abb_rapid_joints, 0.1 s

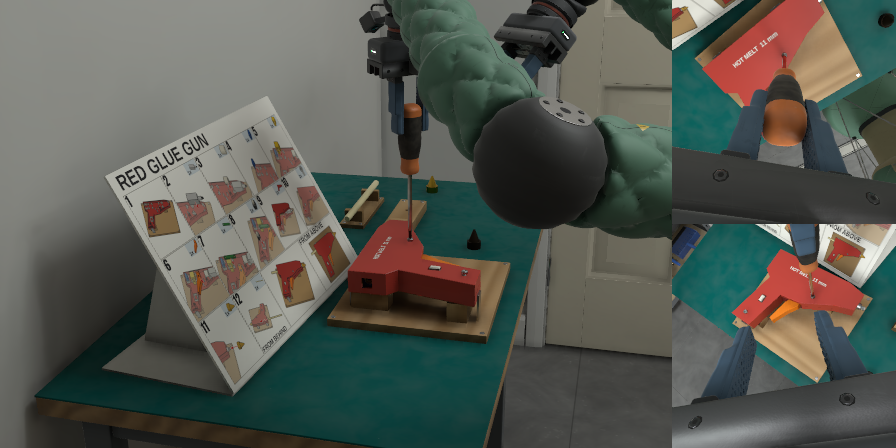R joints 130 44 -97 135 -94 58 -115, 563 0 289, 55 45 -71, 60 -80 -5, 50. L joints 108 33 -82 106 -71 102 -161, 682 46 253, 1 0 -100, -83 -55 -1, 28. Torso joints 447. Base. Camera 574 1326 594, 16 -92 -36, -99 -16 -3
T_ROB_R: MoveAbsJ [129.7,44.0,-96.7,135.2,-94.0,58.4,-114.5], vmax, fine, tool0;
T_ROB_R: g_MoveTo 50.1;
T_ROB_L: MoveAbsJ [107.7,33.4,-81.8,106.1,-71.4,102.2,-160.7], vmax, fine, tool0;
T_ROB_L: g_MoveTo 28.5;
Set_torso [446.6];
Set_base [0.0,0.0,0.0];

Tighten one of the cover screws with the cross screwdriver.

T_ROB_R: MoveAbsJ [129.8,44.0,-96.7,135.3,-94.0,58.5,-114.5], vmax, fine, tool0;
T_ROB_L: MoveAbsJ [110.1,33.3,-84.2,106.0,-70.5,101.3,-140.4], vmax, fine, tool0;
T_ROB_L: g_MoveTo 16.1;
